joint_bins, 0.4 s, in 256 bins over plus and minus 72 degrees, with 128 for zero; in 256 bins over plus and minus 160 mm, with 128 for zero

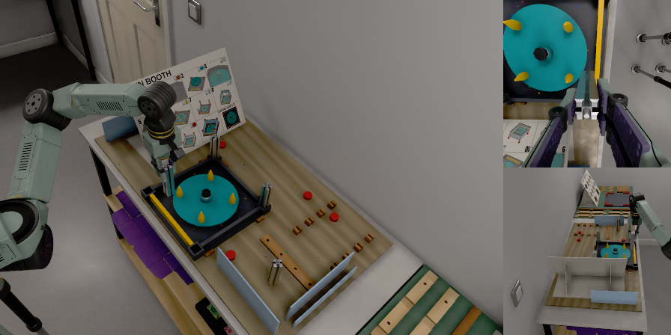R joints -57 111 59 108 59 109 26, 615 -24 213, 2 -1 -100, -100 -2 -2, 24. Torso joints 610. Base. Camera 280 -664 1023, 49 46 -74, 76 -65 9

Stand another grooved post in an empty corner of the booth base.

105 125 128 137 129 125 145 25 128 128 128 128
